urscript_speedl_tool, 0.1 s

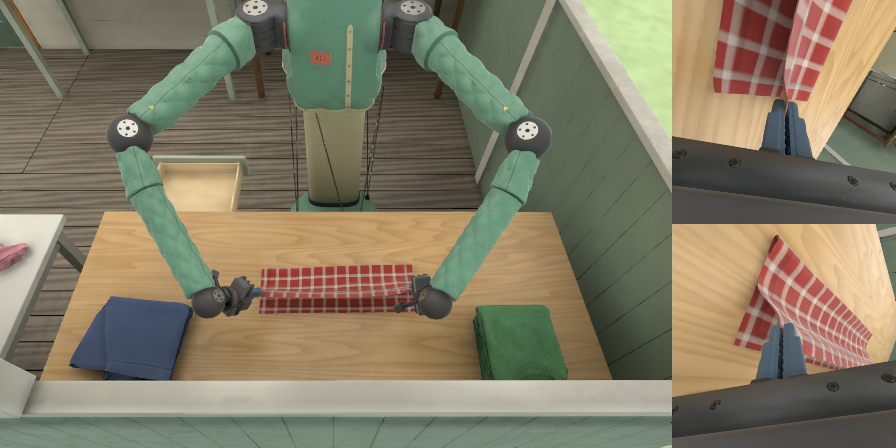R -240 1209 588, 46 74 49, 51 -68 54, 2. L 251 1212 605, -9 80 60, -13 -61 79, 2. Base. Camera 2116, 0 82 57, 100 -1 0

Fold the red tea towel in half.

speedl(in_tool([-0.038, -0.085, 0.039, -0.12, 0.12, -0.13]), a=5) # right
rq_move(255) # right
speedl(in_tool([0.007, -0.086, 0.029, -0.25, -0.05, 0.07]), a=5) # left
rq_move(255) # left
set_base([0.000, 0.000, 0.00])
